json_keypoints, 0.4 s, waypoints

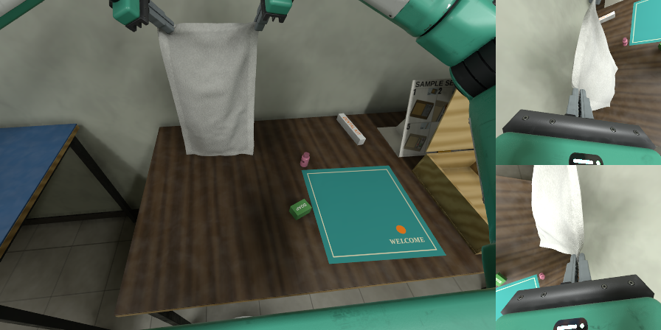R 746 -96 505, 56 21 -80, 82 1 57, 4. L 753 123 505, 50 -50 -71, -82 1 -58, 3. Base. Head -6 49. Camera 135 -7 688, 65 -7 -75, -10 -100 0
{"right": {"points": [678.8, -121.3, 601.3, 736.3, -96.5, 498.2, 755.7, -96.3, 511.8]}, "left": {"points": [693.2, 182.9, 589.8, 743.8, 123.4, 498.0, 762.2, 123.2, 511.1]}, "base": [0.0, 0.0, 0.000], "head": [-0.099, 0.848]}

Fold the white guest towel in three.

{"right": {"points": [677.2, -121.2, 585.1, 735.9, -96.3, 482.9, 753.6, -96.2, 495.4]}, "left": {"points": [691.9, 182.5, 573.4, 743.6, 123.0, 482.3, 759.9, 122.8, 493.9]}, "base": [0.0, 0.2, 0.000]}
